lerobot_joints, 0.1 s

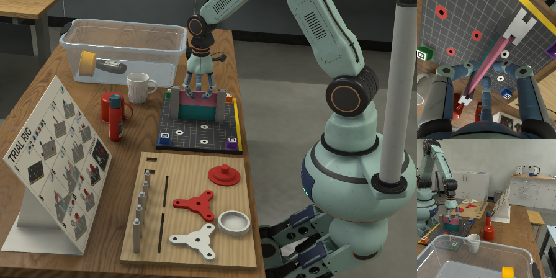R joints 32 24 104 2 43 -125, 383 -275 119, -2 -7 -100, -3 100 -7, 30, tips 0 -25 147, 19 12 146, -19 11 146. Torso joints 204. Base. Camera 416 1236 862, -5 -85 -52, -100 0 8
{"j1.pos": 32.4, "j2.pos": 23.5, "j3.pos": 104.1, "j4.pos": 2.5, "j5.pos": 42.7, "j6.pos": -125.4, "grip.pos": 21, "thumb_x.pos": 0.0, "thumb_y.pos": -24.9, "thumb_z.pos": 146.6, "index_x.pos": 19.0, "index_y.pos": 11.7, "index_z.pos": 146.4, "middle_x.pos": -18.7, "middle_y.pos": 10.8, "middle_z.pos": 146.2, "t1.pos": 204.1, "forward.pos": 0.0, "left.pos": 0.0, "turn_left.pos": 0.0}

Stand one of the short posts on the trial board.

{"j1.pos": 32.4, "j2.pos": 23.5, "j3.pos": 104.1, "j4.pos": 2.5, "j5.pos": 42.7, "j6.pos": -125.5, "grip.pos": 21, "thumb_x.pos": 0.0, "thumb_y.pos": -23.4, "thumb_z.pos": 146.6, "index_x.pos": 19.6, "index_y.pos": 12.2, "index_z.pos": 146.4, "middle_x.pos": -20.0, "middle_y.pos": 12.0, "middle_z.pos": 146.1, "t1.pos": 204.0, "forward.pos": -0.2, "left.pos": -0.2, "turn_left.pos": 0.0}
